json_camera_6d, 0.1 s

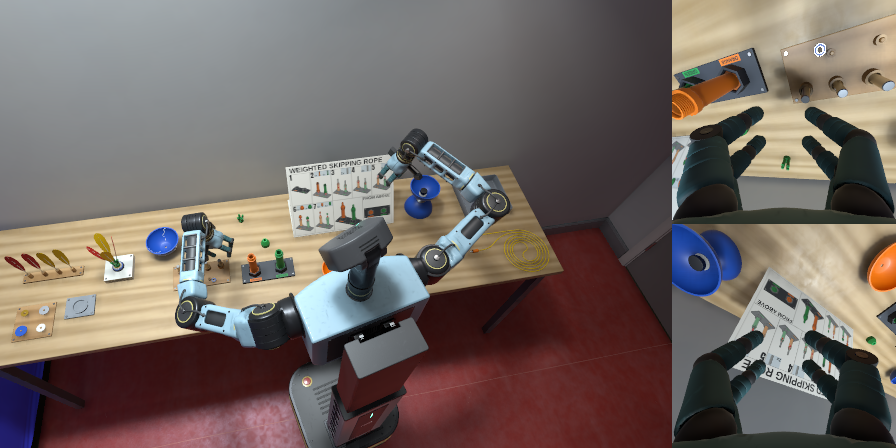R 195 -173 1577, -22 37 90, -69 59 -41, 42, tips 19 -29 131, 19 29 131, -19 29 131, -19 -29 131. L -418 95 1611, 16 44 88, -99 1 17, 42, tips 19 29 131, 19 -29 131, -19 -29 131, -19 29 131. Base. Camera 1541, 4 -54 -84
{"right": {"position": [0.195, -0.173, 1.577], "rotation": [0.684, 0.719, -0.121, -0.694, 0.591, -0.412], "gripper": 0.042, "thumb": [0.019, -0.029, 0.131], "index": [0.019, 0.029, 0.131], "middle": [-0.019, 0.029, 0.131], "ring": [-0.019, -0.029, 0.131]}, "left": {"position": [-0.418, 0.095, 1.611], "rotation": [-0.064, 0.898, -0.435, -0.985, 0.012, 0.170], "gripper": 0.042, "thumb": [0.019, 0.029, 0.131], "index": [0.019, -0.029, 0.131], "middle": [-0.019, -0.029, 0.131], "ring": [-0.019, 0.029, 0.131]}, "base": [0.000, 0.000, 0.000]}

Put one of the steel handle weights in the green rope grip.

{"right": {"position": [0.195, -0.174, 1.578], "rotation": [0.684, 0.719, -0.122, -0.694, 0.591, -0.412], "gripper": 0.042, "thumb": [0.019, -0.029, 0.131], "index": [0.019, 0.029, 0.131], "middle": [-0.019, 0.029, 0.131], "ring": [-0.019, -0.029, 0.131]}, "left": {"position": [-0.432, 0.097, 1.633], "rotation": [-0.312, 0.794, -0.523, -0.950, -0.277, 0.145], "gripper": 0.042, "thumb": [0.019, 0.029, 0.131], "index": [0.019, -0.029, 0.131], "middle": [-0.019, -0.029, 0.131], "ring": [-0.019, 0.029, 0.131]}, "base": [0.000, 0.000, 0.000]}
